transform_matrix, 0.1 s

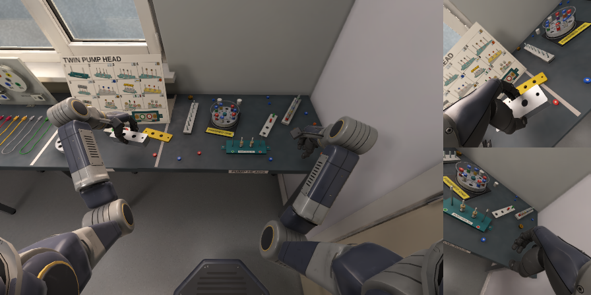R 485 -278 133, 0 0 -100, 99 -14 0, 21, tips 15 29 125, 23 65 126, 6 65 126, -10 40 66, -22 39 60. L 579 356 105, 0 0 -100, -97 23 0, 38, tips 15 -19 124, 24 -73 126, 7 -73 125, -9 -40 58, -21 -40 53. Base. Head 0 52. Camera 110 1 635, 61 0 -79, 0 -100 0
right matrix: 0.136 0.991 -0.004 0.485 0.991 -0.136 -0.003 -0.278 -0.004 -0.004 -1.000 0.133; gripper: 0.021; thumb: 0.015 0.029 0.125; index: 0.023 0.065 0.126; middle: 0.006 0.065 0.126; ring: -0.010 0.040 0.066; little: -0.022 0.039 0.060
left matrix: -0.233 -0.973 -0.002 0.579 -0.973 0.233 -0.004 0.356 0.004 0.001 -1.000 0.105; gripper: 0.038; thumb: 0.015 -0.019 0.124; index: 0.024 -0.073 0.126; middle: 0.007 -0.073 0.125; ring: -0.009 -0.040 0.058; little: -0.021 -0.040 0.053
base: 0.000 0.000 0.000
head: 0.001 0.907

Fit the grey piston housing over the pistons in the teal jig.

right matrix: 0.136 0.991 -0.004 0.485 0.991 -0.136 -0.003 -0.278 -0.003 -0.004 -1.000 0.133; index: 0.024 0.066 0.126; middle: 0.006 0.066 0.126
left matrix: -0.216 -0.976 -0.003 0.580 -0.976 0.216 -0.004 0.317 0.005 0.002 -1.000 0.113; gripper: 0.024; thumb: 0.017 -0.046 0.117; index: 0.023 -0.058 0.123; middle: 0.006 -0.059 0.121; ring: -0.010 -0.041 0.056; little: -0.021 -0.041 0.051
